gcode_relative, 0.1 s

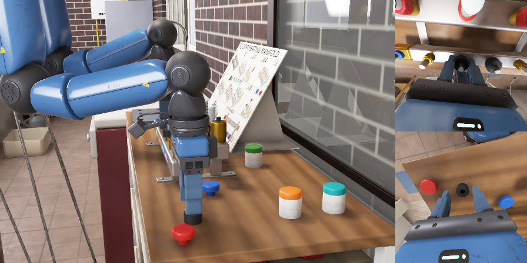R 367 -370 943, 0 0 -100, 1 100 0, 52. L 374 38 990, 0 0 -100, -11 -99 0, 33. Base. Camera 245 -1114 1261, 17 95 -25, 98 -19 -2

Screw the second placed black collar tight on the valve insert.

T2 G91 G1 X0.4 Y0.0 Z-0.1 A0.0 B0.0 C-0.9 S43.8
